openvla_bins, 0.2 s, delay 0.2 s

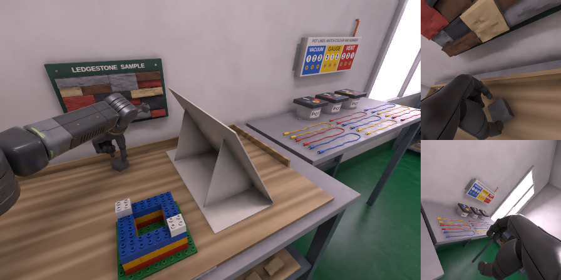R 386 -71 258, 20 52 83, 33 -84 44, 50, tips 15 15 124, 24 80 126, 6 80 125, -10 40 66, -21 39 60. L -330 58 655, 0 88 48, 87 23 -43, 30, tips 15 -15 125, 15 -77 126, 6 -44 75, -10 -40 66, -22 -39 60. Base. Camera 426, -1 -88 -48

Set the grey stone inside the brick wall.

128 128 128 128 128 128 134 128 128 128 128 128 128 128 128 128 128 128 128 128 128 128 128 129 128 128 128 128 60 128 128 128 128 128 128 128 128 128 128 128 128 128 128 128 128 128 128
